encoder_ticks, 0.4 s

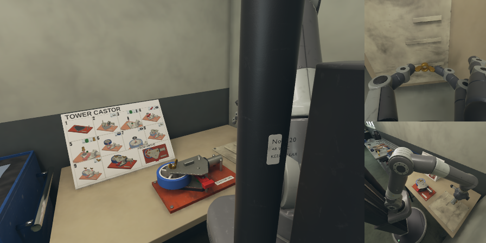R joints 16 22 1 98 -18 67 -49, 592 -143 103, 4 0 -100, 97 25 4, 45, tips 0 -36 176, 30 104 172, 0 32 178, -30 107 170. Torso joints 679. Base. Camera -244 256 435, 95 -7 -31, -9 -99 -6
2231,2296,2056,3168,1846,2814,1492,45,0,-36,176,30,104,172,0,32,178,-30,107,170,679,0,0,2048

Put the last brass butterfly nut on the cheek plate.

2139,2160,2070,3319,1844,2801,1698,30,0,-29,174,30,98,175,0,22,175,-30,100,174,679,0,0,2048
